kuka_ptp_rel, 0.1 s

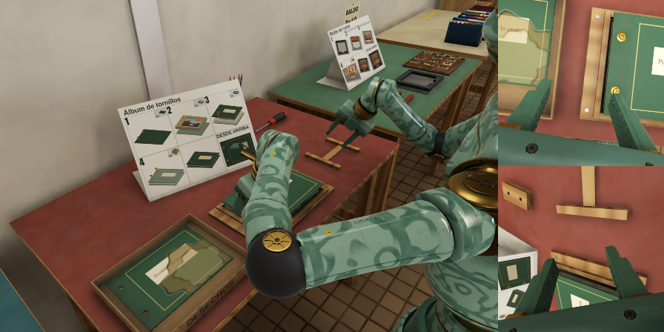R joints 41 20 -26 121 78 -140 -10, 523 -173 954, 51 8 -85, -84 -16 -52, 54. L joints 92 60 -86 118 92 -92 -98, 522 266 970, 43 0 -90, -10 -99 -4, 66. Torso joints 299. Base. Camera 61 764 1554, 55 -61 -57, -75 -66 -3

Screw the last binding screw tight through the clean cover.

R: PTP_REL {A1 0.01, A2 -0.01, A3 -0.03, A4 0.05, A5 0.05, A6 -0.09, A7 0.10}
L: PTP_REL {A1 -0.06, A2 0.63, A3 0.18, A4 0.57, A5 -0.63, A6 0.27, A7 0.30}
